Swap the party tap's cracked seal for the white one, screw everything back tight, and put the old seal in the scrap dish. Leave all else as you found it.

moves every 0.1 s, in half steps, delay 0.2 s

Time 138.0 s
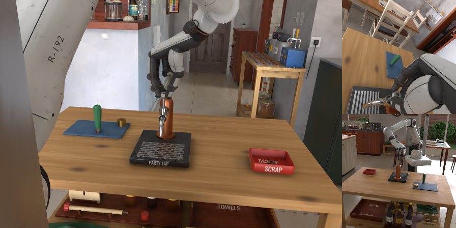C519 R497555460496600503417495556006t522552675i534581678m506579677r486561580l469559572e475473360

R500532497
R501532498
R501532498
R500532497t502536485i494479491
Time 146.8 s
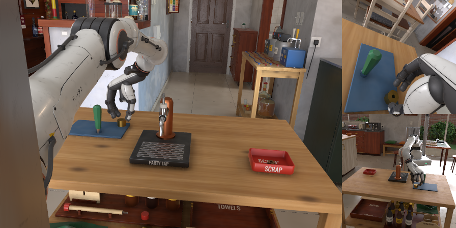C519 R456594514500600500417500556041t522537676i533600678m509599677r486557592l470556583e465514400

Rt500501501i501496500m500497501
Rt500504500m500496500
Rt500504500i500496500m500496500
Rt500504500i500496500m500495500
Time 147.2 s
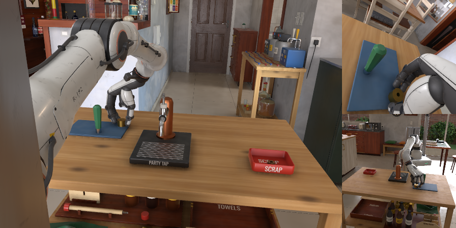C519 R456598513500600500417500556037t522538677i534596678m509596678r486557594l470556585e465514400

Rt500504500i500496500m500496500
Rt500499500i500496500m500499500
Rt500506498i499498499m500497499r500500499l500500499
Rt501516495i499494498m500493497r500500496l500500496
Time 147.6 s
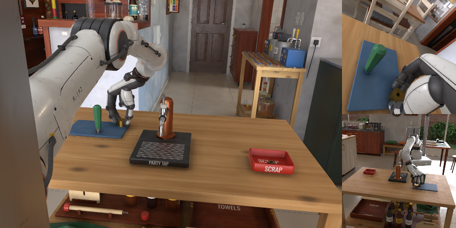C519 R456598513500600500417500556028t522542677i534591678m509592678r486557594l470556585e465514400

Rt502520495i498493498m500491497l501500496
R498490499t501518495i499492498r500500496l501501496
R498482499r500500496l501501496
R500478497i499490497m499490496r500500496
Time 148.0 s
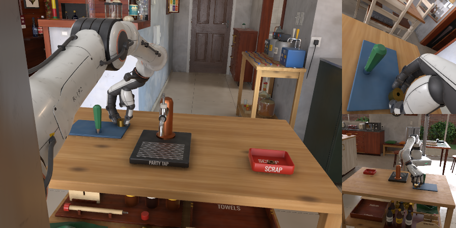C519 R456598513500600500417500556025t522544676i534591678m509591678r486557590l470556581e465514400

R501476496503500500500t501518495r500501496l500501497
R506466487508498499500t501519494i498490497r500501496l500501497
R515454473518494497500t501522493i498489497m500489496r499501496l500501497
R523446461528492495500t502525492i498488496m500487495r499501496l500501497
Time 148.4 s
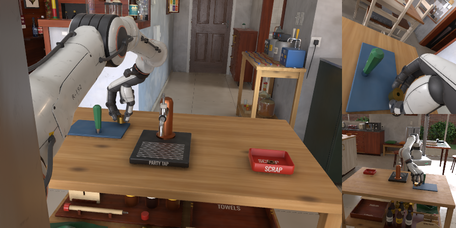C519 R456594513500600501417500556025t522544676i534590678m508591678r486558586l470557577e465512399

R525448456532490493500r499501497l500501497
R527452452531488492500r500502497l500501498
R531454448532488490500
R532450444532488490500
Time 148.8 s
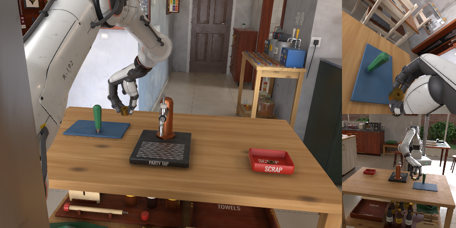C519 R461583506504597523413492549024t522544676i534590677m509590678r486559581l469559573e465492387

R538446440529486488500
R543442437522482487500
R550436429515480486500
R554432428501480490500
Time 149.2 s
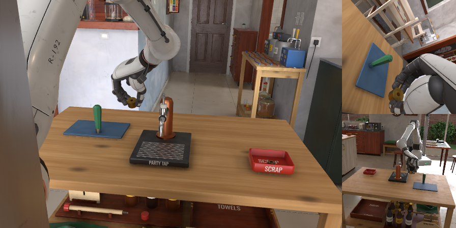C519 R469572496508588546408488538024t522544676i534590677m509590677r486560580l469559572e465477370

R553432432485480493500
R549440442470482495500
R549444449463484497500
R545452454459486502500
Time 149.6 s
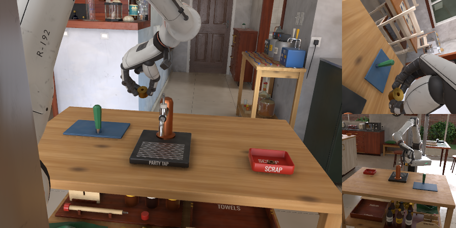C519 R480558481508588548403495524024t522544676i534590677m509590677r486560580l469559572e466470359

R542458457458490503500
R541462459458490503500
R539468460461490503500
R537482460466492503500
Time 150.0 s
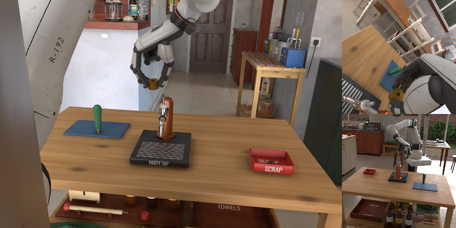C519 R490548470503597523401500514024t522544676i534590677m509590677r486560580l469559572e472475364

R531494464471494504500
R519504477480496502500
R508512491
R500512497
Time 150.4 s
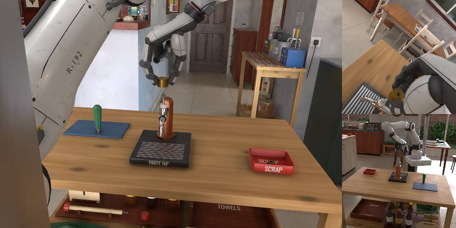C519 R497544461499600503400499508024t522544676i534590677m509590677r486560580l469559572e479483372

R497510497
hold
hold
hold
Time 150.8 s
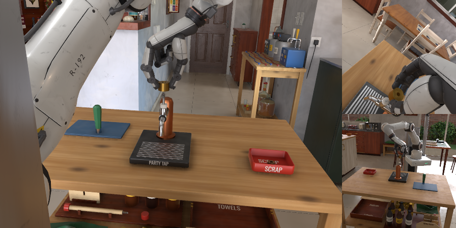C519 R497547461500600500400500508024t522544676i534590677m509590677r486560580l469559572e480485374

R500498497
Rt501524492r499501499
R503502497
R503506497
R501508496
R500508497
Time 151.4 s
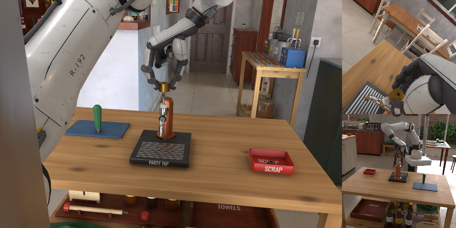C519 R498548461500600500400500508024t522544676i534590677m509590677r485561579l469559572e480485374

R500508497
R497508497
R497508497
R498508499
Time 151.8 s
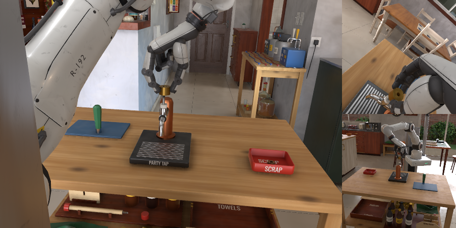C519 R498550461500600500400500508024t522544676i534590677m509590677r485561579l469559572e480486374

R500508497
R498508496
R498508496
R500508497
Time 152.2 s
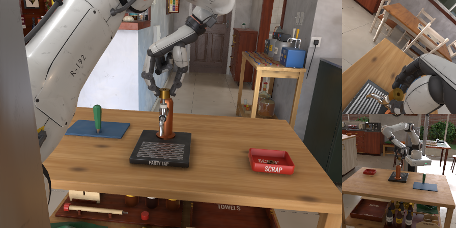C519 R498553461500600500400500508024t522544676i534590677m509590677r485561579l469559572e480486374

R498508499
R498508499
R500510497
R500516497
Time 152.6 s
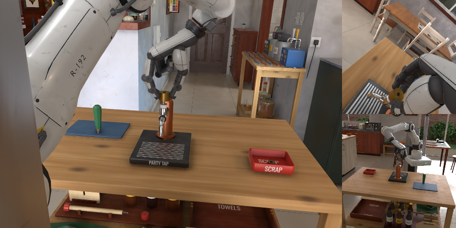C519 R498555461500600500400500508024t522544676i534590677m509590677r485561579l469559572e480486374

R498498499
hold
hold
hold
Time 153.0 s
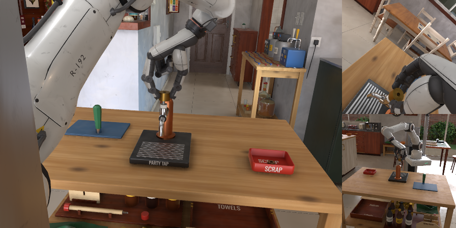C519 R498555461500600500400500508024t522544676i534589677m509590677r485561579l469559572e480486374

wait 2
R500498497
R500500497
R500502497
R500504497
hold
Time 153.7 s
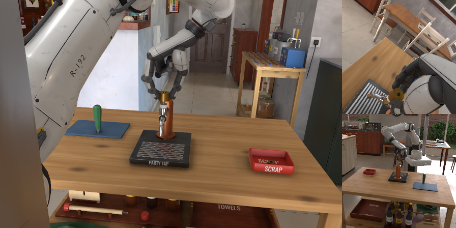C519 R498555461500600500400500508024t522544676i534590677m509590677r485561579l469559572e480486374

R500500497
R500502497
R500504497
R500504497
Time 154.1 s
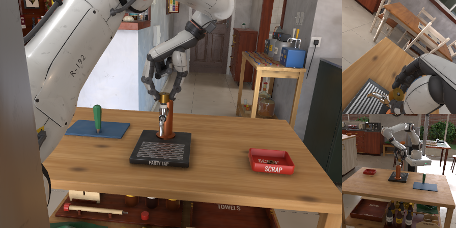C519 R498556461500600500400500508024t522544676i534590677m509590677r485561579l469559572e480486374

R500504497
R500504497
R500504497
R500504497
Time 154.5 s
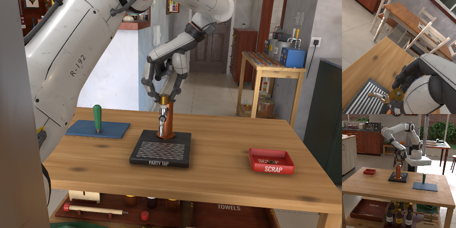C519 R498558461500600500400500508024t522544676i534590677m509590677r485561579l469559572e480486375

R500506497
R500506497
hold
hold
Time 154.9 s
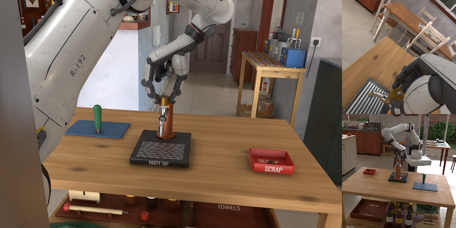C519 R498558461500600500400500508024t522544676i534590677m509590677r485561579l469559572e480486375

R500504497
R498502499
hold
R501500498
R500494497
R498496496
R498502496
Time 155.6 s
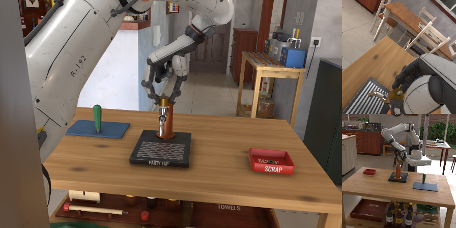C519 R498559461500600500400500508024t522545676i534590677m509590678r485561579l469559572e480486375

R498504499
R498506499
R500506497
R498504496
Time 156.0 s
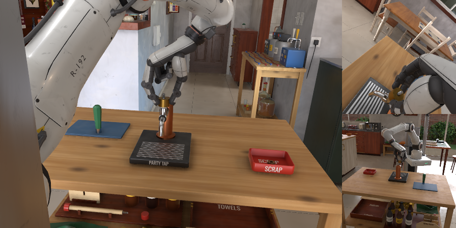C519 R498560461500600500400500508024t522544676i534590677m509590678r485561579l469559572e480486375

R498504499
R498504499
R500506497
R500504497
